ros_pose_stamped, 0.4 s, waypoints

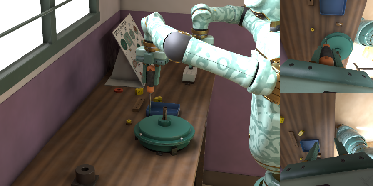R 381 -310 191, 0 0 -100, -99 -17 0, 52. L 528 -29 207, 2 1 -100, -98 19 -2, 32. Base. Camera 243 1558 801, 19 -91 -37, -98 -21 1
right_pose: {position: {x: 0.3810, y: -0.3102, z: 0.1913}, orientation: {x: -0.764, y: 0.645, z: 0.000, w: 0.001}}
right_gripper: {position: 0.0523}
left_pose: {position: {x: 0.5283, y: -0.0291, z: 0.2066}, orientation: {x: -0.635, y: 0.773, z: -0.001, w: 0.012}}
left_gripper: {position: 0.0325}
base: {forward: 0.0000, left: 0.0000, turn_left: 0.000}

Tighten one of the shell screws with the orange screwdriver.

right_pose: {position: {x: 0.3809, y: -0.3103, z: 0.1912}, orientation: {x: -0.764, y: 0.645, z: 0.000, w: 0.001}}
left_pose: {position: {x: 0.5300, y: -0.0288, z: 0.2070}, orientation: {x: -0.925, y: 0.379, z: -0.003, w: 0.012}}
left_gripper: {position: 0.0226}
base: {forward: -0.0001, left: 0.0001, turn_left: 0.000}
